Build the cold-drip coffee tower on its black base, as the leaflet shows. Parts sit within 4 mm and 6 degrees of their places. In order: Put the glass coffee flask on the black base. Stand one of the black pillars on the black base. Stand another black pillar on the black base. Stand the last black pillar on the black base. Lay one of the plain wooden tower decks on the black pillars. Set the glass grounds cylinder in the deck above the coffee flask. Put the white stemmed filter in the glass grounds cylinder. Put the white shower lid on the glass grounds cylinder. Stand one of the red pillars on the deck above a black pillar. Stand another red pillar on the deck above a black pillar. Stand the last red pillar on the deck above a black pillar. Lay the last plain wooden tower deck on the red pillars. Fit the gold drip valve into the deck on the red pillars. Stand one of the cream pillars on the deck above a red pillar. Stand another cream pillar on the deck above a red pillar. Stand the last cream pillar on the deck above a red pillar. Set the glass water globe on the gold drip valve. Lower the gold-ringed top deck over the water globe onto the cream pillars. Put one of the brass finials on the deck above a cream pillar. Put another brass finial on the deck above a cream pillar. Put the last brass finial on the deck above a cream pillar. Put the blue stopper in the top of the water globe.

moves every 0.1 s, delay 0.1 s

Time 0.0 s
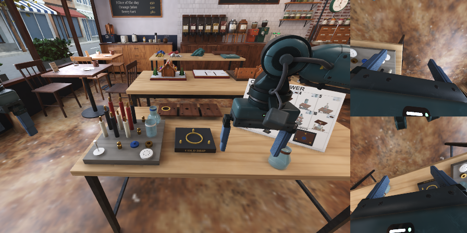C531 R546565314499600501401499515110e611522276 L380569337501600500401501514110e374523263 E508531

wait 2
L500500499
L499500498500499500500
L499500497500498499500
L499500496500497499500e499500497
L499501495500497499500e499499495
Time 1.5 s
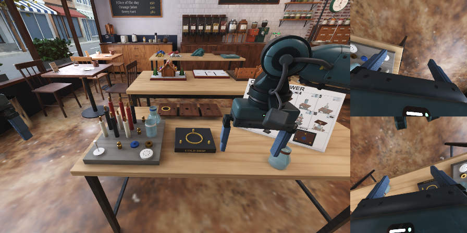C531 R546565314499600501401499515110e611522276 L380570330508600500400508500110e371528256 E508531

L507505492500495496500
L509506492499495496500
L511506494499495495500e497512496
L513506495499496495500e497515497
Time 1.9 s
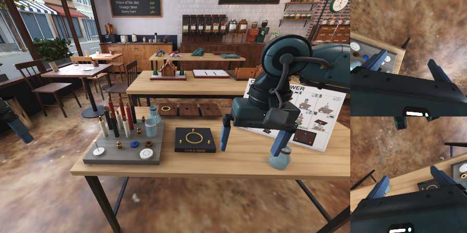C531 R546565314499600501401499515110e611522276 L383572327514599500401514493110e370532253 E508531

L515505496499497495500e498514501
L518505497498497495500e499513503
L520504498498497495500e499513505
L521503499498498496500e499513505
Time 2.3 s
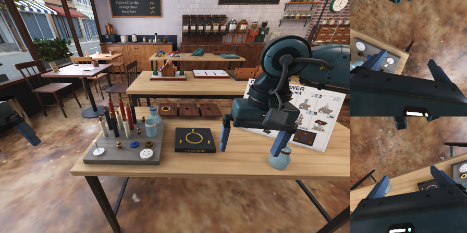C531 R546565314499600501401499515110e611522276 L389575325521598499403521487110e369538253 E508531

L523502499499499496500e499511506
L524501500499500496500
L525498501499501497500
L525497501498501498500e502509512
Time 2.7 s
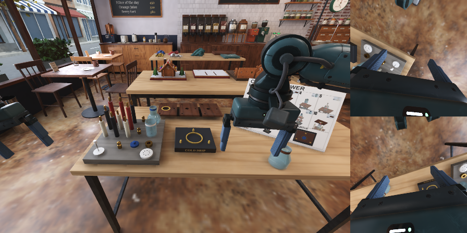C531 R546565314499600501401499515110e611522276 L398576325527596498405526484110e369542255 E508531

L525496500e502508514
Re500499499 L524494500499501500500e503501512
Re500500499 L524493500499502501500e503499512
L525490500500502502500e504497515
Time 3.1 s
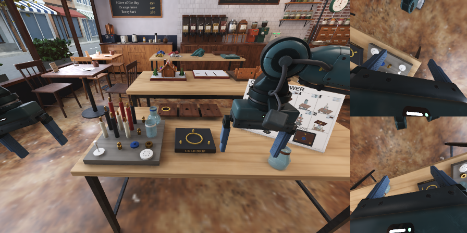C531 R546566314499600501401499515110e611522276 L408575325528596495405527485110e370547260 E508531

Re500499499 L526489499500502503500e505495515
L522489498500502503500e505494513
Re500499499 L517490498500501503500e504493511
Re500503501 L516490497500501504500e504491510
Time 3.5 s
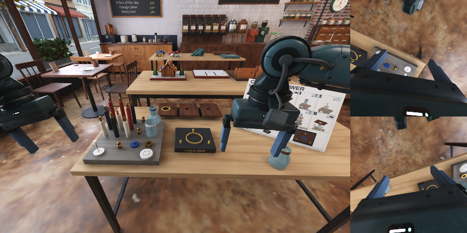C531 R546565313499600501401499515110e611521276 L418571324524597494404524488110e371545266 E508531

L514490497501501505500e504491509
L512490497501500505500e504490508
L510490496501500505500e504489507
L509490496501500505500e504487506
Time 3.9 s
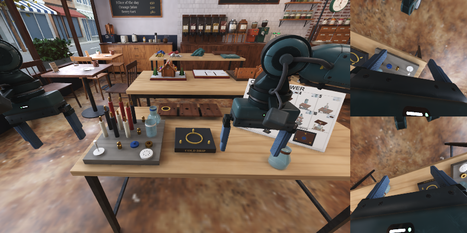C531 R546565314499600501401499515110e611522276 L424566323517598495402517489110e373541270 E508531

L507491496501499505500e503489504
L505492496501499505500e503491504
L504493496501499505500e503489503
L503493497502499505500e502489501
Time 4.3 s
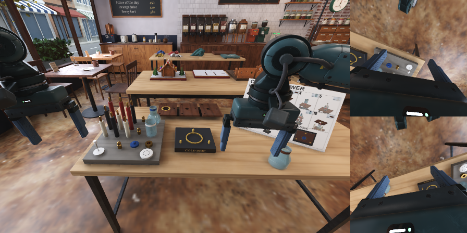C531 R546565314499600501401499515110e611522276 L427562321510599497401509488110e375536272 E508531

L502493497502499504500e503491502
L502495497501499503500e502493501
L501496497501499503500e502492500
L501496498501499503500
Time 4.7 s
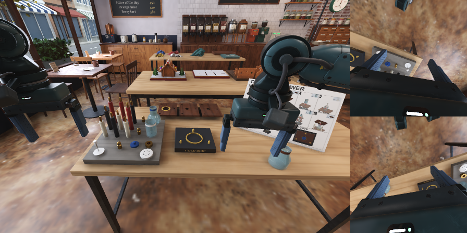C531 R546565314499600501401499515110e611522276 L429560320504600499401503487110e376532272 E508531

L500497499
L500498499500499501500
hold
hold
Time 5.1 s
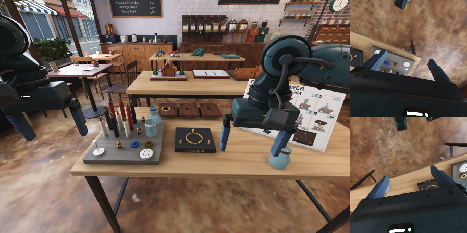C531 R546565314499600501401499515110e611522276 L429558319501600500401501485110e376530273 E508531

hold
B503499501
B511497503
B524494507
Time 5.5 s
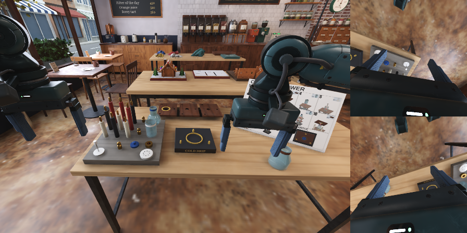C531 R546565314499600501401499515110e611522276 L429558319500600500401500485110e376530273 E508531

B537490510
B547487513
B554485515
B560484517
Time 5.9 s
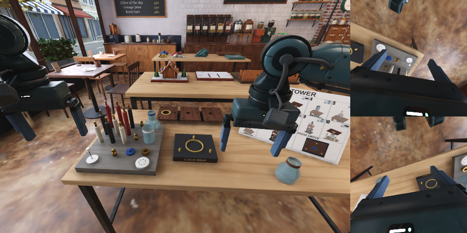C531 R546565314499600501401499515110e610522273 L429558319500600500401500485110e375530271 E508531

B562484517
B561484517
B557485516
B551486514
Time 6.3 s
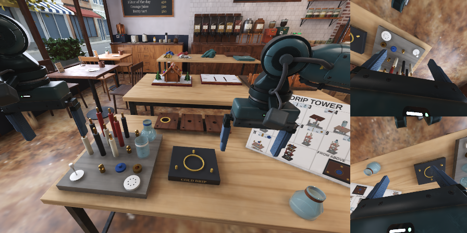C531 R546565313499600501401499515110e610522272 L429558319500600500401500485110e375530270 E508531

B542489512
B532492509
B520495506
hold
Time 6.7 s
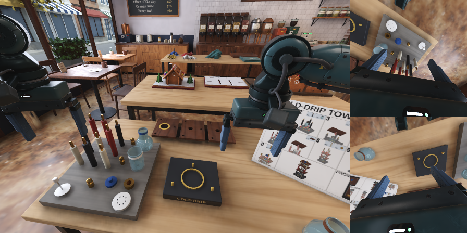C531 R546565313499600500401499515110e610522274 L429558319500600500401500485110e376530272 E508531

hold
hold
hold
hold
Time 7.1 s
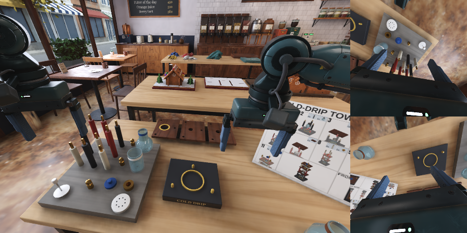C531 R546565314499600501401499515110e611522276 L429558319500600500401500485110e376530273 E508531

hold
hold
R500503500 L500503500
R500510500e500509500 L500510500e500509500
R500517500e500517500 L500517500e500517500
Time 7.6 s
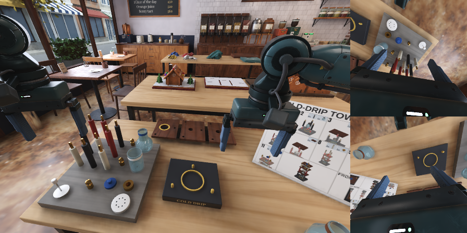C531 R546566314499600501401499515110e611522276 L429559319500600500401500485110e376530273 E508531

R500519500e500521500 L500519500e500521501
R500514500e500516500 L500514500e501516501
R500508500 L500508500
hold
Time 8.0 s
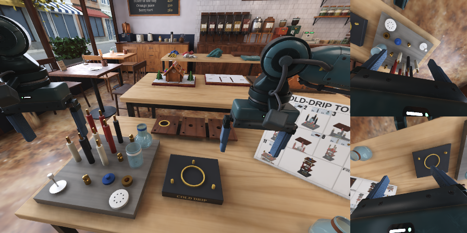C531 R546566313499600501401499515110e611522276 L429559319500600500401500485110e376530273 E508531

hold
E493506
R500500500 L500500500 E472526
E445552
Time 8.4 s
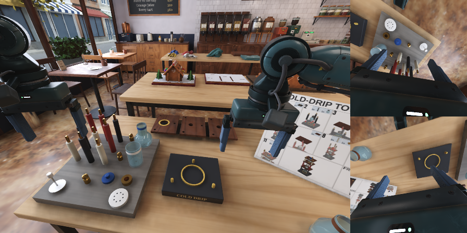C532 R546566314499600501401499515110e610522276 L428559319500600500401500484110e376530272 E508532

E427568
E431564
hold
hold
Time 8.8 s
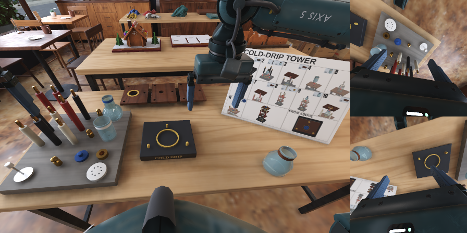C545 R522560324499600500401499490110e595517304 L408553299500600500408500460110e368525241 E493545

hold
hold
hold
hold
hold
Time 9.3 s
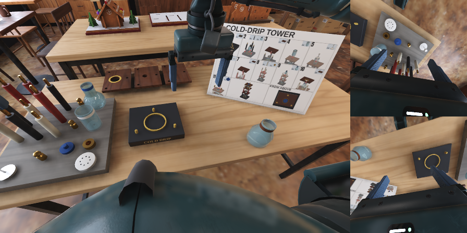C549 R515559326499600500402499482110e589516312 L403552293500600500412500453110e368524232 E489549

R510505499500500500460
R522511497500501500460
R535517495500503500460
R543520494500504500466
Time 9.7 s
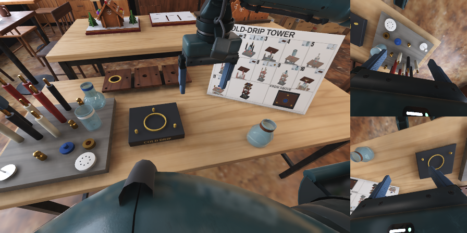C549 R521562325499600501401499483096e593517310 L403552293500600500412500453110e368524232 E489549

R548522494499504500500
R549523494499505500500
R549523493500506499500
R548522493500506499500
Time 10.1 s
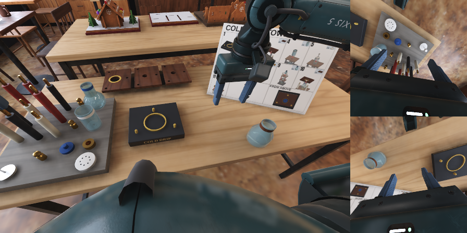C549 R542572323499600500400499490066e610526299 L403552293501600500412500453110e368524232 E489549

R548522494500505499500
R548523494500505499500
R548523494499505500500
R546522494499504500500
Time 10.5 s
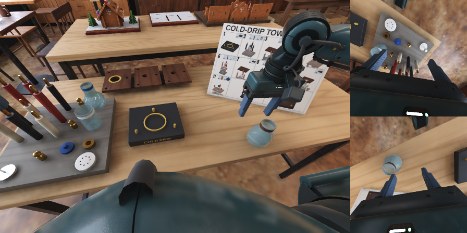C549 R563581320500600500400500498066e624534282 L403552293501600500412500453110e368524232 E489549

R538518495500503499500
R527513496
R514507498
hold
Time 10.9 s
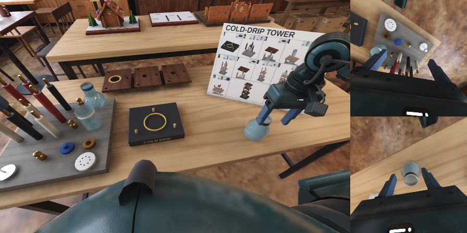C549 R577588318500600500400500502066e631538266 L403552293500600500412500453110e368524232 E489549

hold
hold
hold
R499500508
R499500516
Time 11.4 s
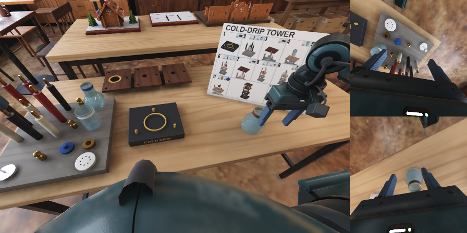C549 R578589318500600500400500502066e631538265 L403552293500600500412500453110e368524232 E489549

R498499525
R498499530
R498500527
R498500520
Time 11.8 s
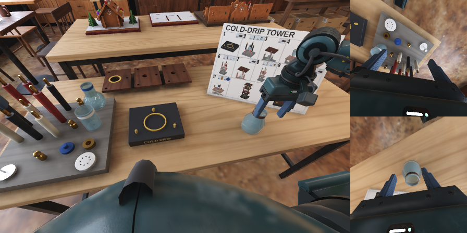C549 R577588327500600500400500502066e629538273 L403552293500600500412500453110e368524232 E489549

R499500510
hold
R500500500
hold
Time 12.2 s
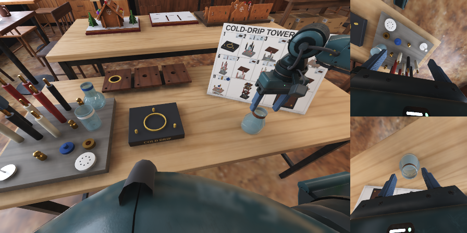C549 R576588333500600500400500502066e627537277 L403552293500600500412500453110e368524232 E489549

hold
R499508502
R499515503e498499501
R499517502e499500502
R500514501
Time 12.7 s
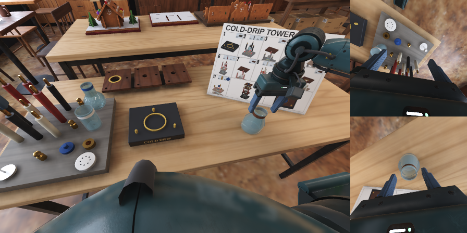C549 R576592333500600500400500502066e627537278 L403552293500600500412500453110e368524232 E489549

R500509500
R500503500
hold
R500500500500500500473
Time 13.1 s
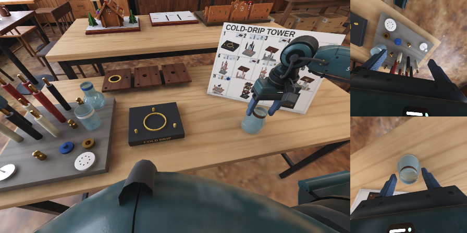C549 R576595334500600500400500502066e627537278 L403551293500600500412500453110e368523232 E489549

hold
hold
hold
hold
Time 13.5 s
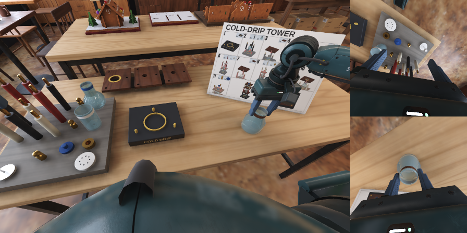C549 R576595334500600500400500502043e627537278 L403551293500600500412500453110e368523232 E489549

hold
R500498500
R499489500500500500495
R496478500
R483470500
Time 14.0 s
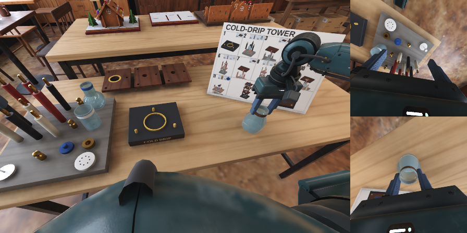C549 R576592334500600500400500502043e626537278 L403551293500600500412500453110e368523232 E489549

R470468500
R459473501e483486528
R452481501e477484533
R448489500e474486534
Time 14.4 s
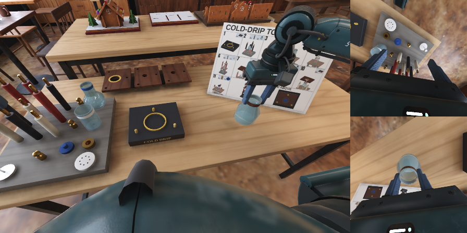C549 R562580334500600500400500502043e622533286 L403551293500600500412500453110e368523232 E489549

R447493500e470488534
R447496500
R447498500
R447500500
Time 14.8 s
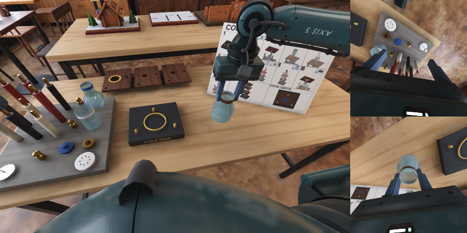C549 R539577334500600500400500502043e609527301 L403552293500600500412500453110e368523232 E489549

R446501500
R446502501e455494525
R447502501e454493521
R447503501e453496518
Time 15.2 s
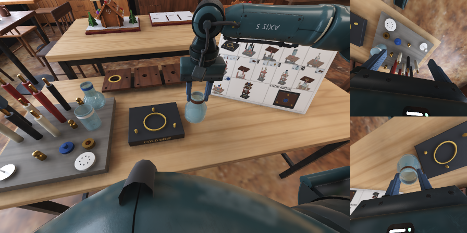C549 R516578334500600499400500502043e591525313 L403551293500600500412500453110e368523232 E489549

R447504500e452499515
R448505500e450501512
R450505500501500500500e452501508
R458503501
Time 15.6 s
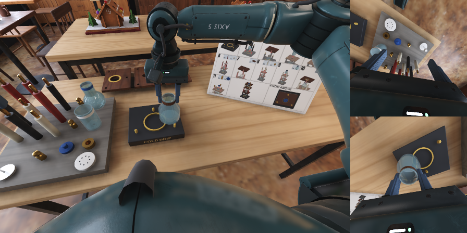C549 R493580334500600499400501502043e570524320 L403551293500600500412500453110e368523232 E489549

R470502501
R485501500
hold
R500499500
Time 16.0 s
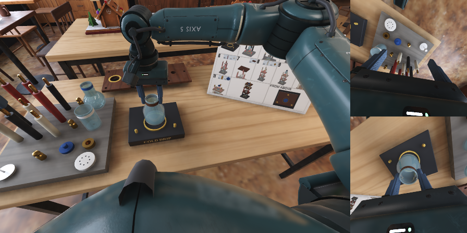C549 R482581334500600500400500502043e556525321 L403551293500600500412500453110e368523232 E489549

hold
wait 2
R499503500
R498507500
R499510500
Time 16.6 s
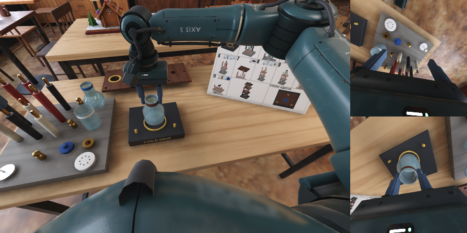C549 R482582334500600500400500502043e556525321 L403551293500600500412500453110e368523232 E489549

R500511500
R500511500
R500510500
R500506500
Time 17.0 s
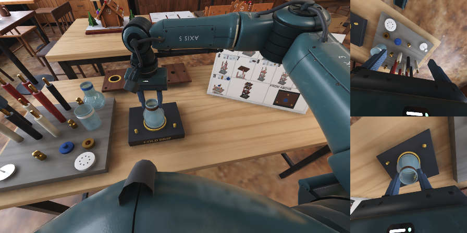C549 R482586335500600500400500502043e556527322 L403551293500600500412500453110e368523232 E489549

R500502500
R500501500
hold
R500501500500500500515
hold
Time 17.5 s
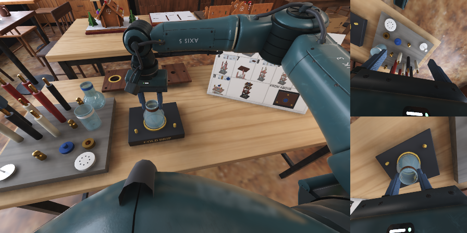C549 R482587335500600500400500502043e556528322 L403551293500600500412500453110e368523232 E489549

R500501500
hold
R500499500 L500500502500500500460
R500491500 L498503509500499500460
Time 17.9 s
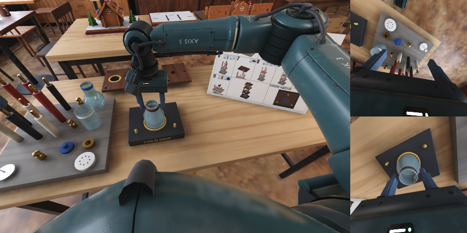C549 R482588335500600500400500502058e556528322 L403551293500600500412500453110e368523232 E489549

R501481500 L496507518500498500460
R506470500 L493509531500495500460
R513464499 L492510542500493500460
R526467496 L491510547500491500462e510488532
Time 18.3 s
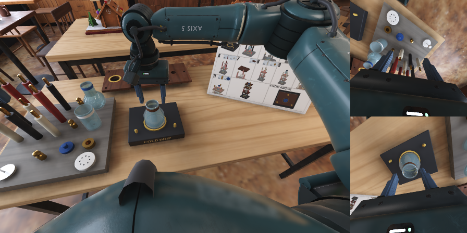C549 R484578334500600500400500502058e557525321 L401554303501600500414500449075e369522237 E489549

R539474494 L490509548500489501500
R547482493 L490508548501488501500
R550489493e548494488 L491510548501488500500
R550494492 L490511549501488500500
